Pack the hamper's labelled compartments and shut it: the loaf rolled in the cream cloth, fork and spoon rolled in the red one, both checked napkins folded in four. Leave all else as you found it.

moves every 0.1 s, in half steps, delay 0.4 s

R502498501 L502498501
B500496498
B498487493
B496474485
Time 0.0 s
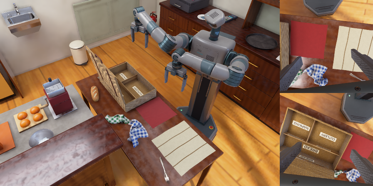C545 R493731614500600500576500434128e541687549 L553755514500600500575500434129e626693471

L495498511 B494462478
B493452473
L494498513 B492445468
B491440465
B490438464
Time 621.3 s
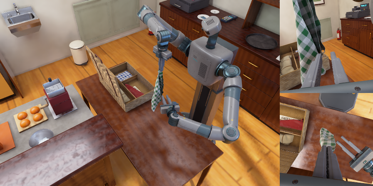C545 R530731531500600500564500423002e506665612 L539782517487521597599500513023e628769424

L507494522
L504496522
L502498526
L499500523
L494500520
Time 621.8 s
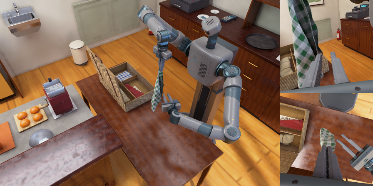C545 R530731531500600500564500423002e506665612 L541780520487521597599500513023e629767423

L489500516
L488500511
L489500505
hold
hold
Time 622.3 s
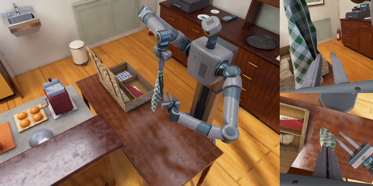C545 R530731531500600500564500423002e506665612 L541780524487521597599500513023e627768423

L501498503
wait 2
L498498503
L494500505
L490500510
L491502516
L494502520
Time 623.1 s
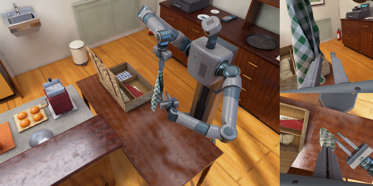C545 R530731531500600500564500423002e506665612 L539781525487521597599500513023e625768424

L497502522
L500502524
L501504523
L504510519
L504514515
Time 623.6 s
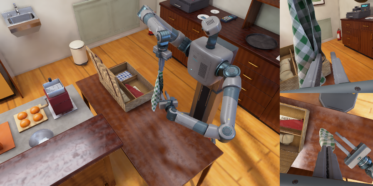C545 R530731531500600500564500423002e506665612 L537781526487521597599500513023e623769425

L503514509
L504512505
hold
hold
hold
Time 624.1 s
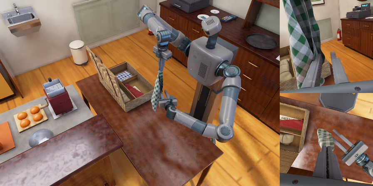C545 R530731531500600500564500423002e506665612 L537783531487521597599500513023e621770426

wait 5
L499498504
L500500507500500500493
L498500506
L498500503500500500493
L496498502
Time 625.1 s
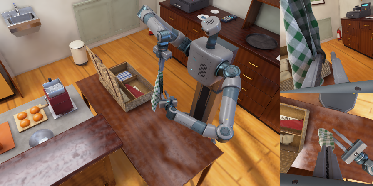C545 R530731531500600500564500423002e506665612 L537784531487521597599500513023e621771426

L496498502499500502492
L496498502
L496498502
hold
hold
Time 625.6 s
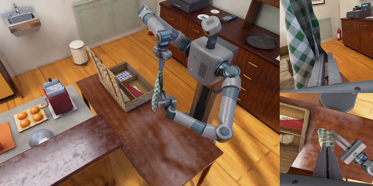C545 R530731531500600500564500423002e506665612 L536785531487520597599500513002e621772427

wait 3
R499498504500508500500 L508496491497496498500
R498500506500518500500e505492503 L516494480494494498500
R497502508500528500500 L525492464489488498500
R496502509500536500500 L532490454487486498500
R493504510500542500500 L534488448485484497500e563448468
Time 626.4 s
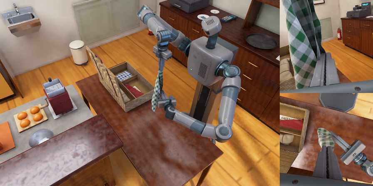C545 R530731531500600500564500423002e506665612 L536785531487521597599501513002e620771427

R492506509500542500500 L532486449483484496500
R490510510499542497500 L529484452482482495500
R490512510501542496500 L526484452478482492500
R492516512500544493500 L524482451478482492500
R492518512502544494500e500500507 L523482453477484491500
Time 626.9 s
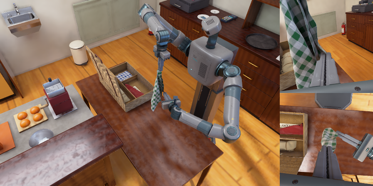C545 R529732532501600500547500412002e508663614 L540783524480528594598500521002e630765422

R492520509500544493500e499500509 L520480453477484491500
R492522509500542493500e499500509 L519478455477484491500
R493524510500542493500 L517478458477484491500
R493524510500542493500 L516478463477484491500
R493526510498542492500 L514478466476486489500
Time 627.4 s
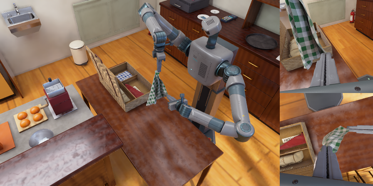C545 R527735534504600500516500401002e508663617 L546780513470543585594499534002e642751417

R494528508496542488500 L513478467476488489500
R496530509495540487500 L512478469476488486500
R496534509495540487500 L513478470476490486500
R496536509495540487500 L514476473476490486500e496444502
R496536509495542487500 L513476475477490487500e492444504
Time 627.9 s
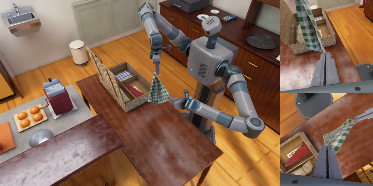C545 R525740535510600498485500401002e507663620 L549776503464558573590500545002e649738415

R496538509495542487500e478530531 L509476480477490487500
R496538509494540488500e472540534 L509476484476490486500
R497540508492540487500 L507476486476492486500
R497538508489540488500 L508476488476496486500
R497542508489540488500 L508476491477498484500
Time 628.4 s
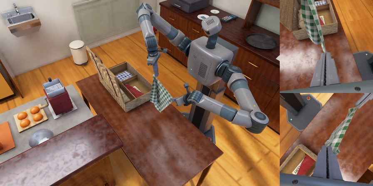C545 R524748536518598490456500410002e504667626 L552771497465573559586500552002e649726416

R499542509490540490500 L507476493479498485500
R500536507491534492500 L508478496482498488500
R501526506495526494500 L507484497484498491500
R499514504497514498500
hold
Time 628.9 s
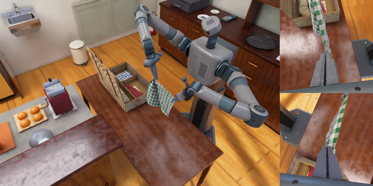C545 R523757537523595478431500428002e500674635 L553766493471585544583500556002e644715417

hold
hold
hold
hold
hold
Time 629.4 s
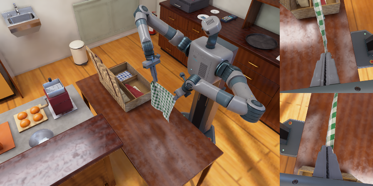C545 R523762538523592469420500441002e499676640 L554764493476591534583500557002e639709420

hold
L503498499
hold
hold
hold
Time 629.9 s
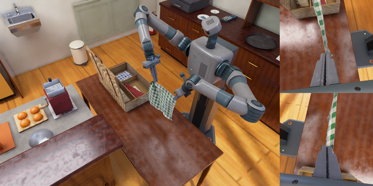C545 R523762538523592469419500441002e499676640 L554764493476591534582500557002e639709420

hold
hold
hold
hold
hold
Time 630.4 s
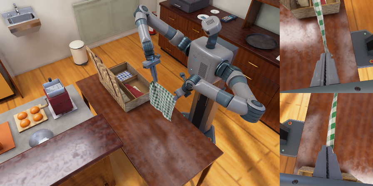C545 R523762537523592469419500441002e499676640 L554764492476591534583500556002e639709420

hold
hold
hold
hold
hold
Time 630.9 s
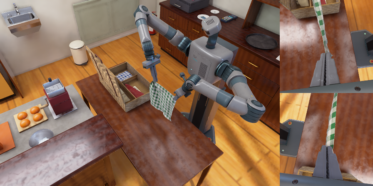C545 R523762537523592469419500441002e499676640 L554764492476591534583500557002e639709420

hold
hold
hold
hold
hold
